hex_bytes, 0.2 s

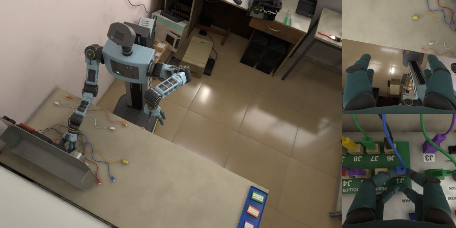R -543 1588 521, -32 52 -79, 92 -3 -40, 11, tips 19 -10 128, 19 17 130, -19 5 130, -19 -4 129. L 0 1268 630, 0 100 0, -96 0 28, 112, tips 19 66 131, 19 -66 131, -19 -66 131, -19 66 131. Base. Camera 1730, 8 89 46, 100 -8 0

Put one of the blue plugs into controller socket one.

81B8117CF818810811E5E8017008838009958EE80097791580069091581F80480A800800800000800800800800800800800800800800800800800800800
